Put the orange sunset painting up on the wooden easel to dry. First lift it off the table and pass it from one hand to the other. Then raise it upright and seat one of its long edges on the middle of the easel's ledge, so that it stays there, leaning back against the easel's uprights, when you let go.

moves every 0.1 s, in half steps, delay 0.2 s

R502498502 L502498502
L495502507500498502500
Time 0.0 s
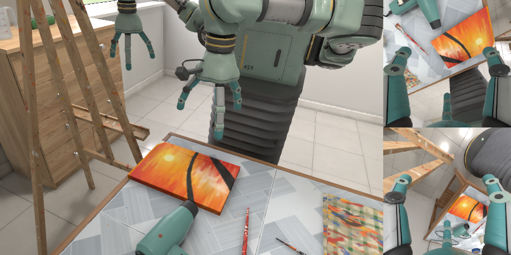C533 R451569464500600500591500458142t500418647i571541647m429541647e454505534 L516570374500600500409500542142t500582647i571459647m429459647e586517384

L484510513501492504500
L462526525500486510500
L439542536501476516500
L417556548499470520500
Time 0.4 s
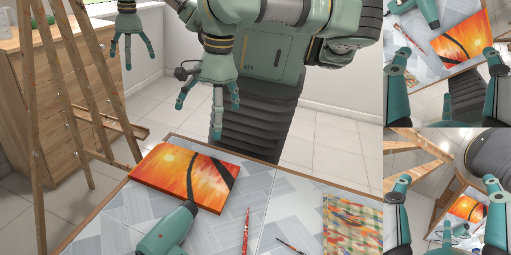C533 R451569464500600500591500458142t500418647i571541647m429541647e454505534 L515571375499600500408499540142t500582647i571459647m429459647e586518384

L403566552500464524500
L397572550500460526500
R504496501 L396576544501458528500
L396578535501458528500
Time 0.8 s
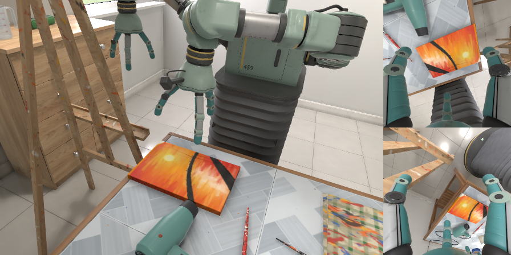C533 R451569464500600500591500458142t500418647i571541647m429541647e454505534 L499581382487599498403487521142t500582647i571459647m429459647e577528384

L399578529501458528500
L402578520501456530500
L403578512501456530500
L407580501501456528500
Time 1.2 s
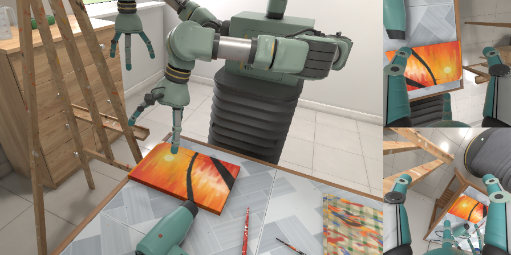C533 R451569464500600500591500458142t500418647i571541647m429541647e454505534 L483593387475597495403475501142t500582647i571459647m429459647e570537387

L412580494501458528500
L425580490500464524500
L439578488500470522500
L460568488498478514500
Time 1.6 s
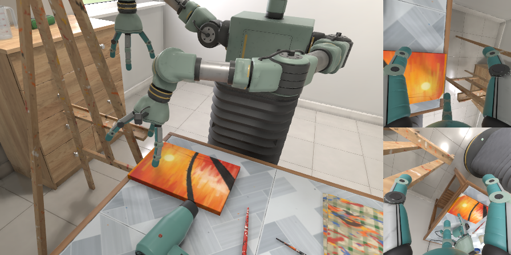C533 R451569464500600500591500458142t500418647i571541647m429541647e454505534 L467606387462592488411461478142t500582647i571459647m429459647e561550392

L478554491
L493534497499494504500
L500518500
hold
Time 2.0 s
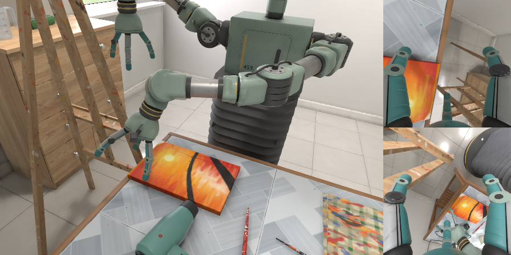C533 R451569464500600500591500458142t500418647i571541647m429541647e454505534 L460617385457589483417454468142t500582647i571459647m429459647e556559397

hold
hold
hold
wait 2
L506492501
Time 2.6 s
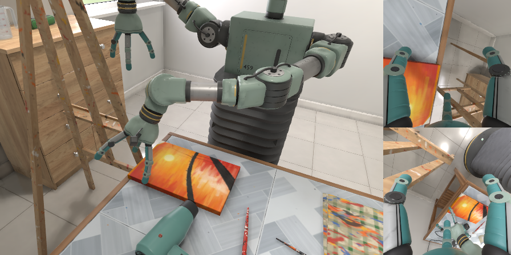C533 R451569464500600500591500458142t500418647i571541647m429541647e454505534 L460619385457588483418453468142t500582647i571459647m429459647e556561398

hold
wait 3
L503506504
L503516504
L503530506
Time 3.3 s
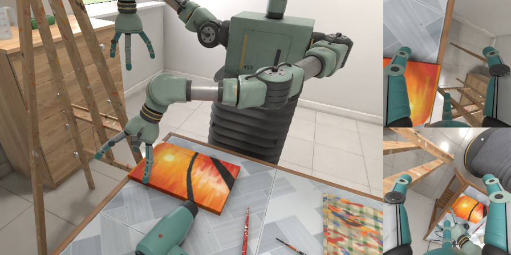C533 R451569464500600500591500458142t500418647i571541647m429541647e454505534 L460618385457588483418453468142t500582647i571459647m429459647e557561397

L503540504
L507542505e500540510
L513538508e506534501
L526524510500498502500e520528485
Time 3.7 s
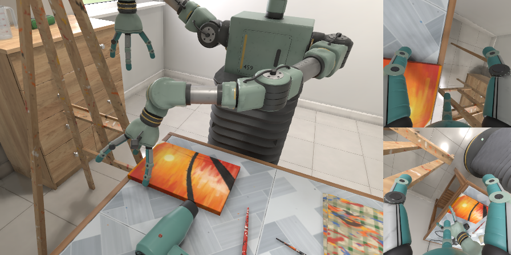C533 R451569464500600500591500458142t500418647i571541647m429541647e454505534 L460622385457588483418453468142t500582647i571459647m429459647e556564398

L541514514
L558504519
L571500523500498500500
L583498527500496500500
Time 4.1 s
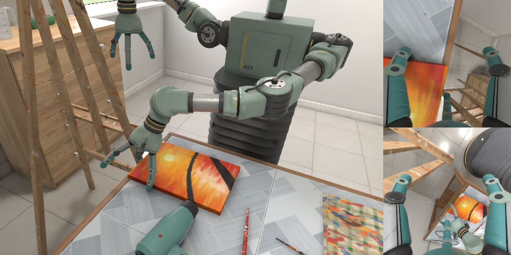C533 R451569464500600500591500458142t500418647i571541647m429541647e454505534 L464628387456588483418453467142t500582647i571459647m429459647e561568394

L591498525500494500500
L597498524500494500500
L601498522502494500500i499498500
L601498520502494498500m501499500
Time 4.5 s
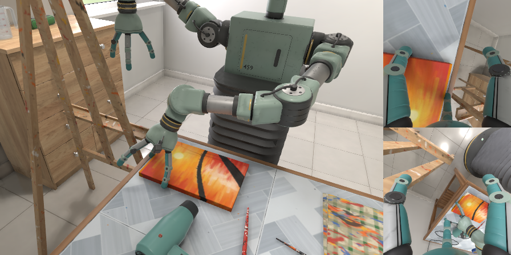C533 R451569464500600500591500458142t500418647i571541647m429541647e454505534 L475628390456588481419452466142t500582647i572460647m428460646e569568387

L602498516502494498500
L601498512500494498500i499498500
L603498507500494500500
L602498501500492500500
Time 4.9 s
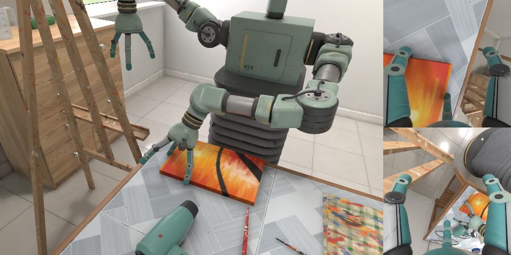C533 R451569464500600500591500458142t500418647i571541647m429541647e454505534 L490628393457588480420453463142t500582647i571459647m428459646e581567379

L601498497m502499501
L600498492500492500500
L599498486
L593498485500494500500
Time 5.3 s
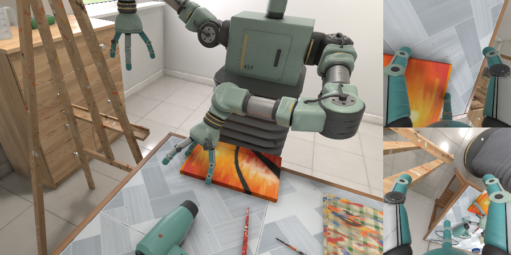C533 R451569464500600500591500458142t500418647i571541647m429541647e454505534 L506628394458588478421452460142t500582647i571459647m428459646e593567374

L583498484i500499500
L565498489500496498500
L548498494m503499500
L528498497i499500500
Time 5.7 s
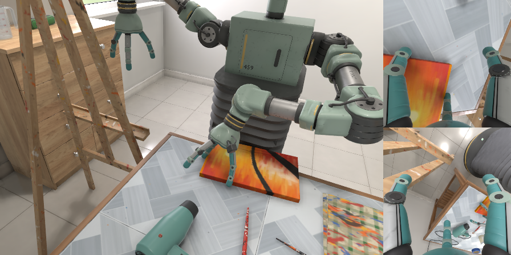C533 R451569464500600500591500458142t500418647i571541647m429541647e454505534 L523628391458588477423452458142t500582647i571458646m428459647e608566370

L516498499
L508498501
Lm501499500
Li500501500
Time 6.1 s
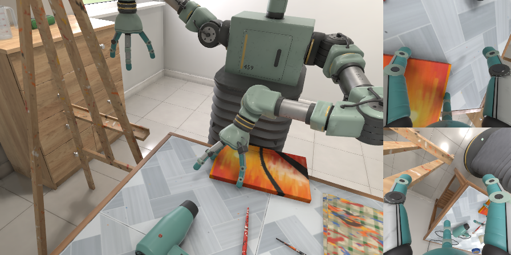C533 R451569464500600500591500458142t500418647i571541647m429541647e454505534 L527628391459588477423453457142t500582647i571458646m430459647e611566369

Lm500499500
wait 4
Lm500499500
L500498502
hold
hold
L502498500m499500500
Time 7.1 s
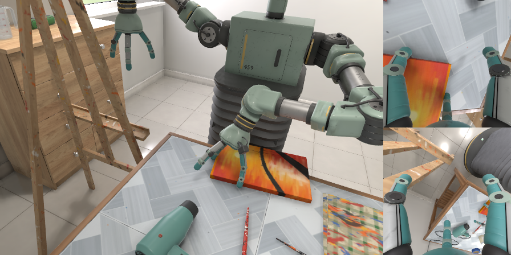C533 R451569464500600500591500458142t500418647i571541647m429541647e454505534 L527628391459588477423453457142t500582647i571459646m429458646e611566369

Lm500501500
Lm500501500
Rt500508500i493496500m507496500 L500494500
Rt500512500i490494500m510494500 L496486499
Rt500511500i490494500m510494500 L491470495
Rt500509499i491495499m509495499 L485450492
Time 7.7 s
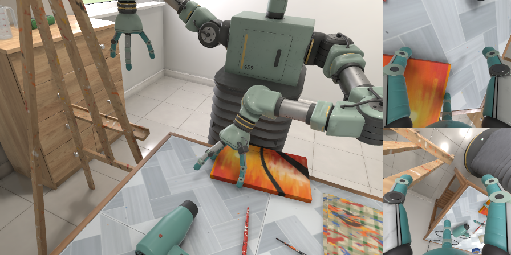C533 R451569464500600500591500458139t500422647i567539647m433539647e454505534 L527628391459588477423453457142t500582647i571459646m429459647e611566369

Rt500506500i491495500m509495500 L488430490502498502500t500491500i492504500m507504500
Rt500505500i491495500m509495500 L500416490507496503500t500488500i489506500m511506500
Rt500505500i490494500m510494500 L525412490515494508500t500489500i490506500m510506500
Rt500507500i490494500m510494500 L551416490524490510500t500491500i491506500m509506500
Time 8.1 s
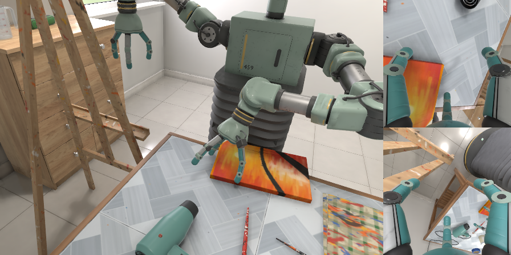C533 R451569464500600500591500458111t500435647i554531647m446531647e454505534 L525619389459588477424453456133t500575647i564463647m435462647e610560369

Rt500508500i490494500m510494500 L573426488533486515500t500494500i490506500m510506500e612492494
Rt500508500i490494500m510494500 L587436486539482516500t500495500i490506500m510506500e635502498
Rt500508500i490494500m510494500 L595444484541480517500t500495500i490505500m510505500
Rt500508500i490494500m510494500 L595450486543480517500t500493500i490505500m510506500
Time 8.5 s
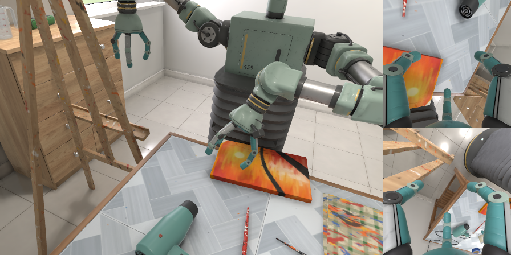C533 R451569464500600500591500458090t500442647i544525647m456525647e454505534 L532607388455588486429455446111t500566647i554469647m446469647e620557367

Rt500509500i489494500m511494500 L593452489543480517500t500492500i490506500m510506500
Rt500510500i495497500m505497500 L591456489543480517500t500492500i490506500m510506500
Rt500512500i495497500m505497500 L590462491543480517500t500492500i490506500m510506500
Rt500512500 L588464494543480517500t500491500i490506500m510506500
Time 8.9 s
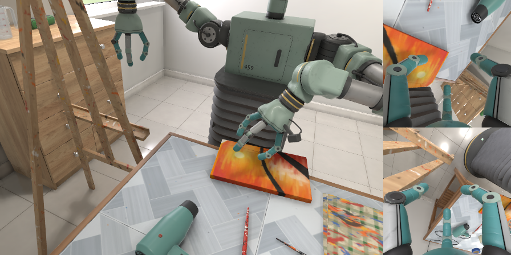C533 R451569464500600500591500458066t500452647i532518647m468518647e454505534 L547599386448585501440464429089t500558647i543475647m457475647e643559369

Rt500502500i495497499m505497499 L586468494545480517500t500491500i490506500m510506500
Rt500509497i486492495m514492495 L584470494545480515500t500490500i495503500m505503500
Rt500502499i498499499m502499499 L583474496545478515500t500488500i496502500m505503500
Rt500510498i492496497m508496497 L579478499545478515500t500488500
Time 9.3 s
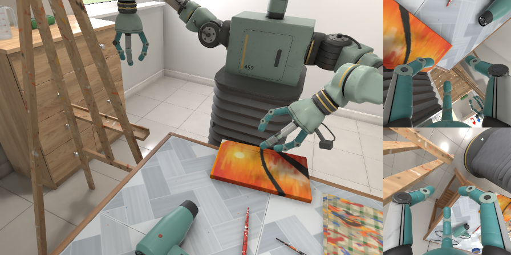C533 R451569464500600500591500458052t500462647i528516647m472516647e454505534 L560594385439578515452478415064t500547647i532482647m468482647e663563377

Rt500500501i507504502m493504502 L577482501545478513500t500497499i494504499m506504499
L573484502545478513500t500491497i485508495m514508495
L572488504543478513500t500497500i499500500m500499500
Rt500499501 L570492505543478513500i504498501
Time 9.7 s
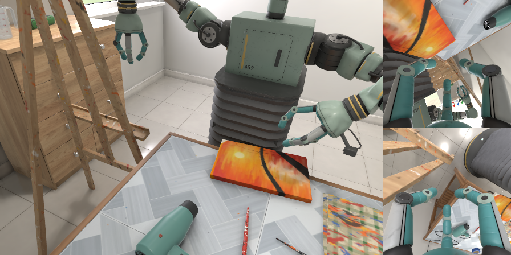C533 R451569464500600500591500458041t500469645i523514645m477514645e454505534 L573590385431568525464497407050t500537647i527484647m473485647e679564386

L566496507543478513500
L564498510545478513500i504498501m496498501
L563502512545478513500
L561506512544478511500
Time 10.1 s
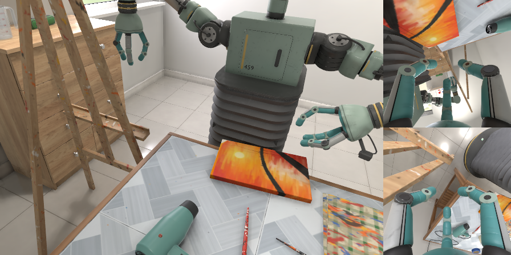C533 R452569464500600500591500458049t500467647i528516646m472516646e454505534 L584589386423555531475518405049t500533647i528484647m473484647e691563397

L557510515544476511500
L554514517544476511500
L552518520544476511500
L550522522542476511500
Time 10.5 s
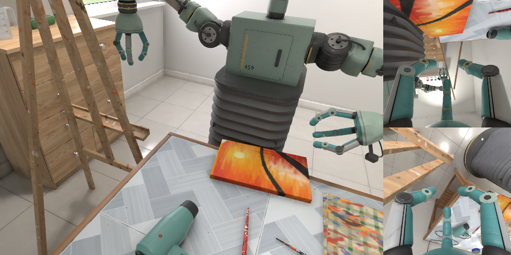C533 R452569464500600500591500458049t500467647i528516646m472516646e454505534 L593590388415542532485540410050t500533647i528484647m472484647e700559408

L546526523542476511500
L545528525542474511500
L541532528542474509500
L539538530542474509500
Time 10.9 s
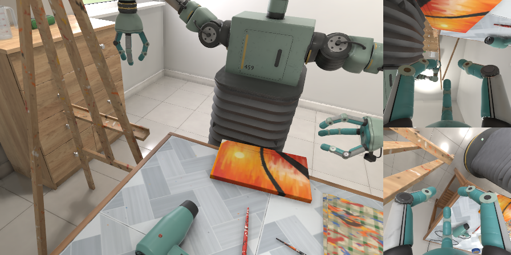C533 R452569464500600500591500458049t500467647i528516646m472516646e454505534 L601594392408527528494562422050t500533647i528484647m472484647e706552417

L536542533542474509500
L534546533542474509500
L530548536542472509500
L526552536542472509500
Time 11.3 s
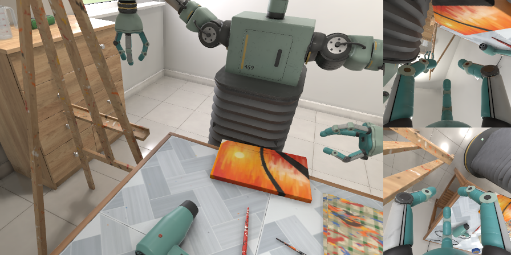C533 R452569464500600500591500458049t500467647i528516646m472516646e453505534 L606599395404518521500577436050t500533647i528484647m472484647e707549421

L523556541542472509500
L521560541540472510500
L519566543540470510500
L517570544540470510500
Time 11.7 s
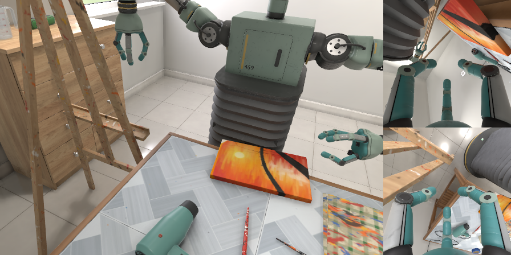C533 R452569464500600500591500458049t500467647i528516646m472516646e454505534 L611608401401509509504590456050t500533647i528484647m472484647e708549422

L512574549540470510500
L510578549538470510500
L502576548536470510500
L495572543534472509500
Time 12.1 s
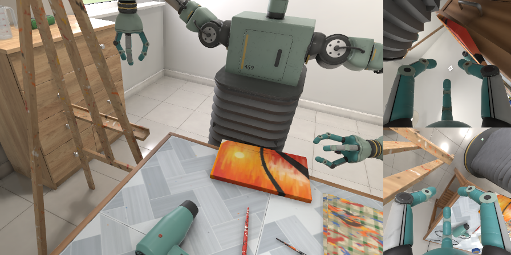C533 R452569464500600500591500458049t500467647i528516646m472516646e453505534 L613619407400502493504598478050t500533647i528484647m472484647e707556420

L485558533528478508500
L477540520519486505500
L477522510511492502500
L482508503
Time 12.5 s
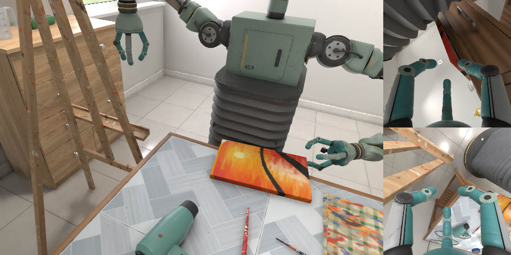C533 R452569464500600500591500458049t500467647i528516646m472516646e453505534 L612631413402500478500600498050t500533647i528484647m472484647e704571417

L490502502
hold
hold
hold
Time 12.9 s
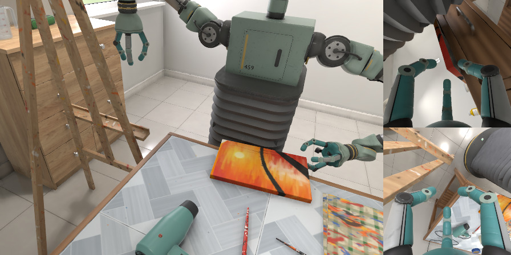C533 R452569464500600500591500458049t500467647i528516646m472516646e453505534 L609633413403500476500600500050t500533647i528484647m472484647e703573417

hold
hold
R500496502
R501496504
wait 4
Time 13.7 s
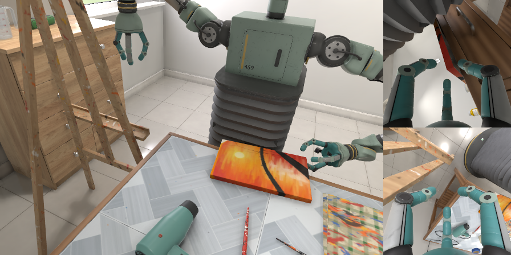C533 R451569464500600500591500458049t500467647i528516646m472516646e454505534 L609632413403500477500600500050t500533647i528484647m472484647e703573417

R502500510501504496500 L490498500
R505502519502508489500 L477498498500498500500e490512487
R506504536505514481500 L458500493
R508508547508518472500 L444502491t500495500i496502500m504502500
R509510557511522466500 L433502489500498500500t500494500i495503500m505503500
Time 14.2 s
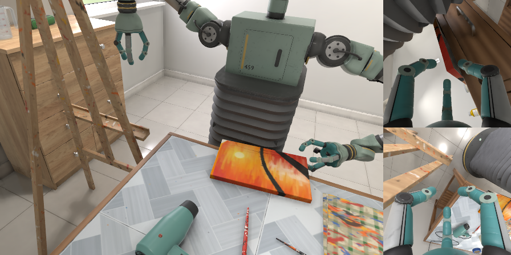C533 R452569465503600501590498456049t500467647i528516646m472516646e454505535 L607633413403500476500600500050t500533647i528484647m472484647e702574416

R512514561512526462500 L433502489t500494500
R512514561512528460500 L441500489t500494500i495503500m505503500
R514514559512528460500 L454500491t500494500i495503500m505503500
R513514555512530460500 L468498493t500494500i495503500
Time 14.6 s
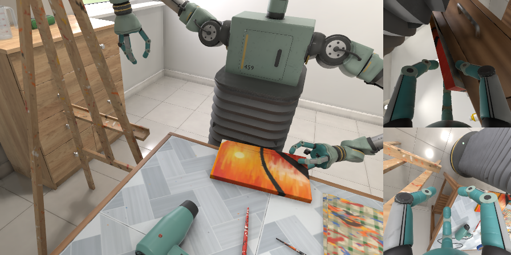C533 R454571475525597505580482443049t500467647i528516646m472516646e453512542 L596633411403500475500600500038t500526647i523487647m477486647e698581413

R515514552510530460500 L481498495t500494500i495503500m505503500
R514516546510530460500 Lt500494500i495503500m505503500
R513516544510530460500 Lt500494500i495503500m505503500
R512516538510530462500 Lt500494500i495503500m505503500
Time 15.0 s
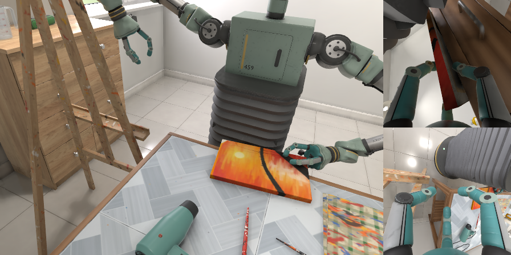C533 R456573483544590504566471431049t500467647i528516646m472516646e453515546 L592633410403500475500600500026t500520647i518490647m481489647e696583412

R514516534508532462500 Lt500494500i495503500m505503500
R513516530508532462500 Lt500494500i495503500m505503500
R515516528506532463500 Lt500494499i494504499m500501499
R512514522505526469500 Lt500494500i498502499m499500499
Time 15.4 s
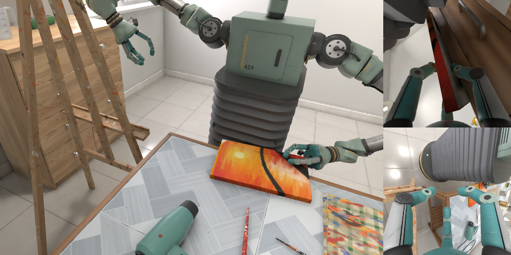C533 R459576488563578499545462419049t500467647i528516646m472516646e454518550 L591633410403500475500600500014t500513647i514492648m486491647e696584411

R511510516504522475500 Lt500498500i498502499m501502499
R508506511503514483500 Lt500492495i488509492m514509493
Lt500484489i477515484m524515485
Lt500477484i471519477m529518478
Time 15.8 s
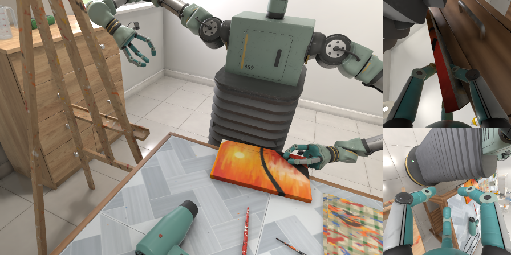C533 R461578492575566491526458413049t500467647i528516646m472516646e455520553 L591633410403500475500600500010t500509648i512492648m487491647e696584412

Li478517481m521516482
Li479517482m520516483
hold
Li480517483m519517484
hold
hold
Lt500477485i481518483m519518484
R504496499
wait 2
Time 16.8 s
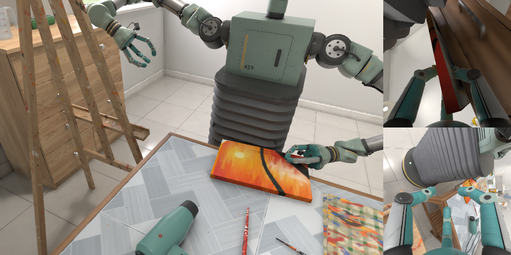C533 R461579492576564490523458412049t500467647i528516646m472516646e455520553 L591633410403500475500600500000t500508646i505494645m494494644e696584411

Li481519483m518518484
R502498502
hold
Lt500477484i482519483m517519484
R502498502500504498500 L504496501
R505502503501508494500 L504488499
R507506505502514486500 L504472497
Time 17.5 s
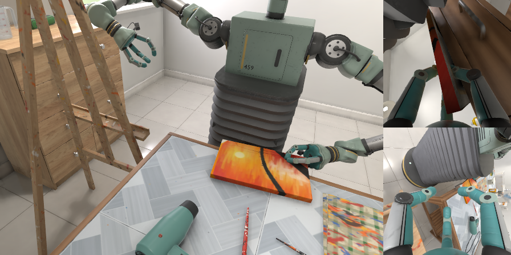C533 R461579492576564490523458412049t500467647i528516646m472516646e455520553 L591633410403500475500600500000t500508646i505494645m494494645e696584411

R511510504502520477500 L501452496i483519484m516518485
R513514506501526471500 L496432488496500503500
R513516506502530465500 L489414480491502508500
R515516504502532463500 L475402470486504512500i484519484m515518485
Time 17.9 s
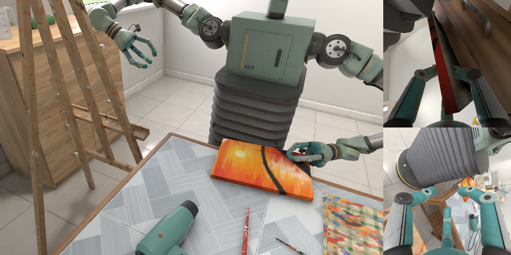C533 R462580492580557484512458410049t500467647i528516646m472516646e455521554 L592629409403500475500600500000t500509646i505495645m494495645e697581412

R516518497502532463500 L459396460481508519500
R517518493502534463500 L438396458477510522500
R516520489502534461500 L419402461473510523500t500475483i485520484
R516518485500534462500 L400410470475510522500
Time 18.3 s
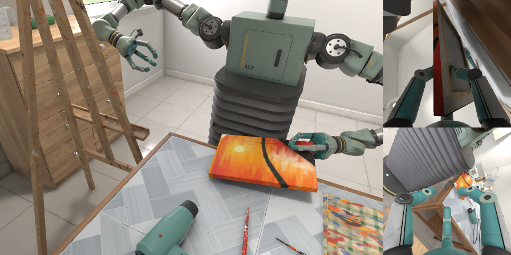C533 R465583491586539468485459410049t500467647i528516646m472516646e455524555 L586612403403491479492599491000t500509646i505495645m494495645e699575410

R517520481500534462500 L385420480477508522500i485520485m514519486e429560439
R516518477500534462500 L377430490479508520500e412570433
R518518473500534462500 L370438497479506520500e397576432
R517520471498532462500 L367446504481506517500
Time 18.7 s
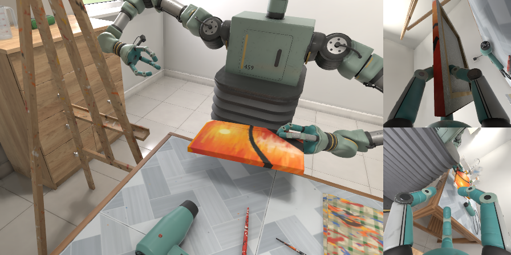C533 R467585489586522453463464414049t500467647i528516646m472516646e454526555 L571600399403479485482596480000t500509646i506495645m494495645e692580405

R519520466498532462500 L364452508482506515500i486521485
R518520463498532462500 L362460513484506513500
R519518456498532462500 L363464517486506512500
R520518452496532462500 L363468519486506512500i487521486m513519487e352558462
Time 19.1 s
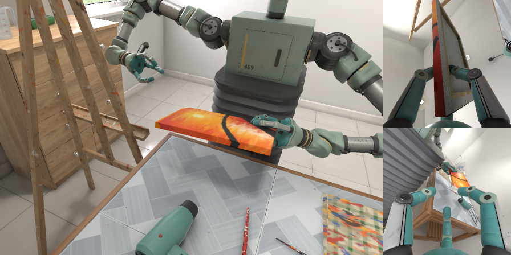C533 R470588483579503438441474423049t500467647i528516646m472516646e452531554 L549591399405469491472592471000t500509646i506495645m494495645e675593394

R520518448495532460500 L362470521486504512500e347548469
R521518446495532460500 L364474521488504512500
R521520442495532460500 L368476522487504510500
R520520438495532460500 L386480521489504510500
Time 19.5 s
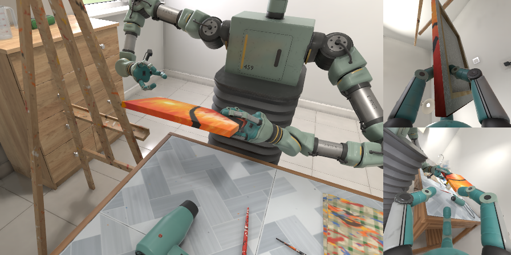C533 R472591475565486426424488436049t500467647i528516646m472516646e449537551 L526586402408462497465587465000t500509646i506495645m494495645e652603387

R521520432495530460500 L412484517t500474482i488521486m512520487
R520516428493528461500 L441488512495502505500
R520514426494528463500
R518508426494524466500
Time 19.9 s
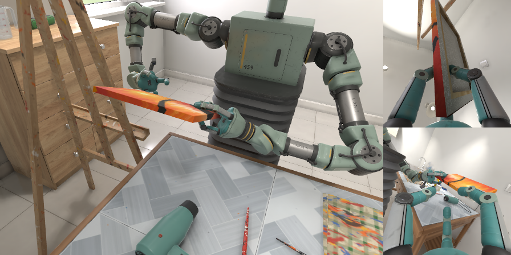C533 R474594464547471417414505450049t500467647i528516646m472516646e445547547 L508583405409458501460583461000t500509646i506495645m494495645e631607386

R513500431496518474500
R508494440497512482500
R503490457
R502490473
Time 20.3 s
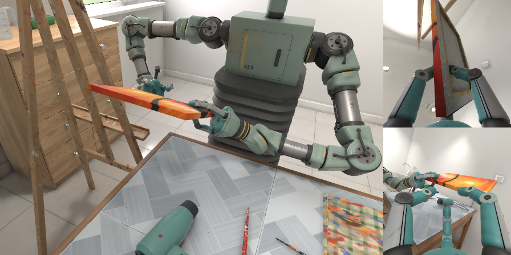C533 R476595452530461413410520460049t500467647i528516646m472516646e442560540 L505583405410457502460583460000t500509646i506495645m494495645e627608386

hold
hold
R502496500
hold
